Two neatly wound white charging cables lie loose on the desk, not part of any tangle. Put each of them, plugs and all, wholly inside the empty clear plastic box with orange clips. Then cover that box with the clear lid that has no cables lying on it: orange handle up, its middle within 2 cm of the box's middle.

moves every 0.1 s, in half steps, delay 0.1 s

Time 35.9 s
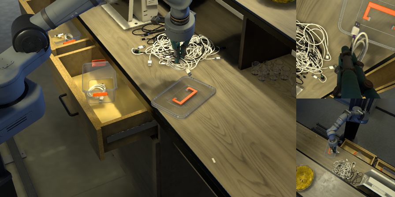C538 R522735607501596528531526409007e469643572

R501500498
hold
hold
hold
hold
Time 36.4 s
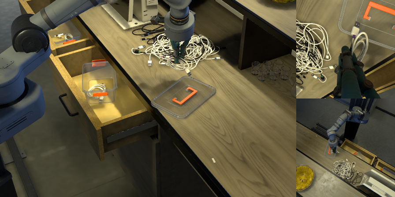C538 R522736608501596528531526409007e468643572

R476498511510506503500
R447496524517512507500
R427492534522516509500
R417492540526518512500
R410494542525520514500
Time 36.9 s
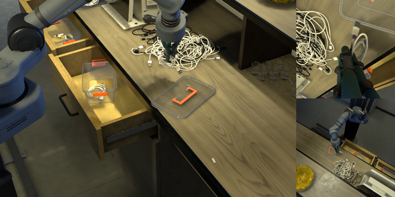C538 R512735612500592539523538410007e462639571

R405494544524522516500
R402494546518522516500
R404496548512520516500
R403500550507518519500
R404504548500518519500
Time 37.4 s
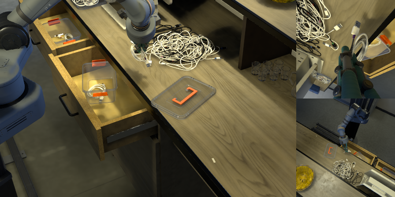C538 R486733624498583556498556417007e445632572

R406508547496518520500
R406514547496518520500
R408520549496518520500
R408526547494518519500
R411536544494518519500
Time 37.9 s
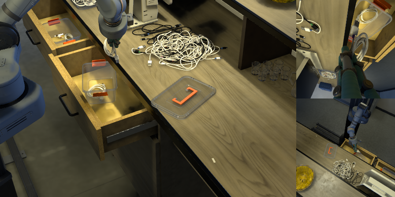C538 R459736637493583555473552419007e431629581

R419546540495516517500
R441560530497512511500
R463572518498508506500
R483578507
R495582503
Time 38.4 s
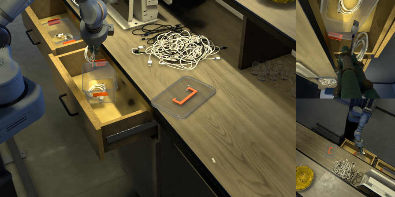C538 R440751646489584553456544421007e425638591

R500584500500500500500
R501584498
R502582499
R501580498
R499568498
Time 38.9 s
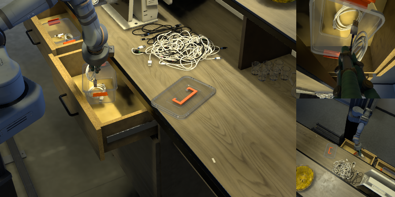C538 R440775647488584553456543421007e430658595

R496556499
R494546500
R490538499
R492522498
hold
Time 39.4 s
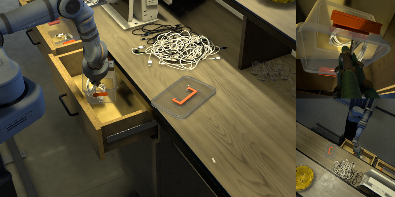C538 R438790647488584553456544421007e430673596

R500500500
hold
hold
R500500500500500500522
hold
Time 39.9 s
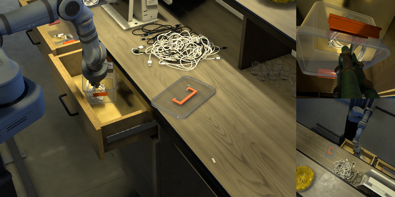C538 R438791647489584553456544422007e430673596

hold
hold
hold
hold
R501494496
